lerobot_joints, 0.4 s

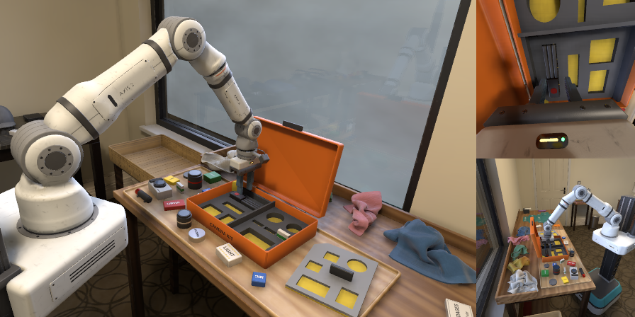R joints 26 51 93 0 36 -91, 587 -258 88, 0 0 -100, -91 42 0, 36. Torso joints 573. Camera -399 -601 645, 86 33 -39, 37 -93 5
{"j1.pos": 26.0, "j2.pos": 50.9, "j3.pos": 92.5, "j4.pos": -0.2, "j5.pos": 36.3, "j6.pos": -91.4, "grip.pos": 33, "t1.pos": 573.0}

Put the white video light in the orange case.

{"j1.pos": 34.4, "j2.pos": 41.8, "j3.pos": 109.3, "j4.pos": -0.2, "j5.pos": 28.9, "j6.pos": -96.1, "grip.pos": 49, "t1.pos": 572.9}
